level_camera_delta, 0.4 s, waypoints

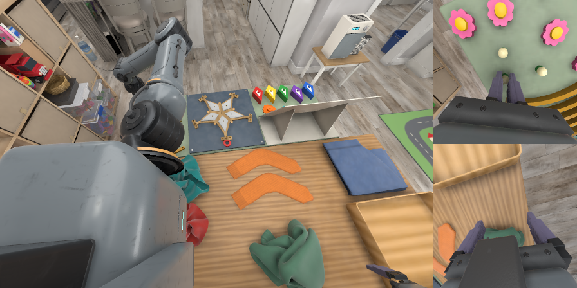R 478 558 -188, 14 99 3, 5 2 -100, 94. L -386 689 557, 0 100 0, 93 0 -38, 15. Base. Head 86 63. Camera 705, 0 89 45, 100 0 0

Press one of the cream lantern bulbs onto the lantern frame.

R500500500 L544459494500500500485 B500500500
